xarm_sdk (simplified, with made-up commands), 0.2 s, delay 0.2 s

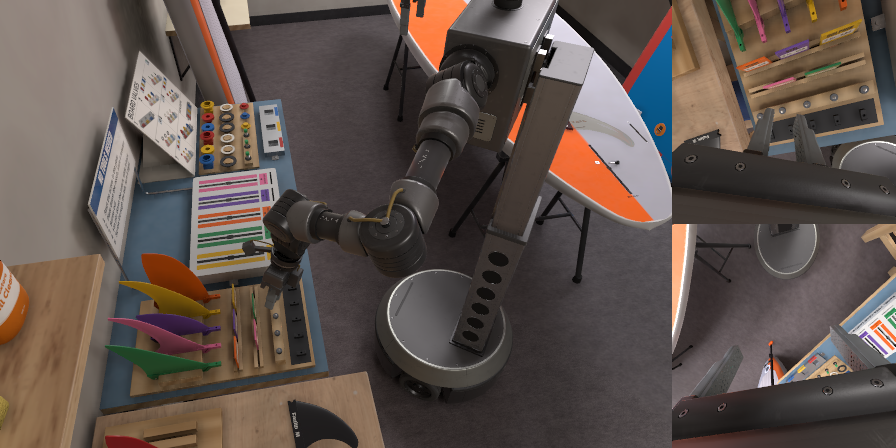R 302 -96 507, 0 0 -100, 0 100 0, 110. L 322 651 142, 18 28 -94, 13 -96 -26, 26. Base. Camera -126 1166 1105, 32 -60 -73, -89 -46 -1
right.set_servo_cartesian([301.9, -95.7, 507.4, 179.9, 0.0, 179.9])
right.set_gripper_position(850)
left.set_servo_cartesian([321.7, 651.2, 141.7, -164.5, -12.3, 4.6])
left.set_gripper_position(197)
base.move(0.0, 0.0, 0.0)

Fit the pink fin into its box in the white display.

right.set_servo_cartesian([301.8, -95.7, 507.4, 179.9, 0.0, 179.9])
left.set_servo_cartesian([375.7, 659.4, 158.1, -191.6, -28.5, 58.7])
base.move(-0.2, 0.0, 0.0)
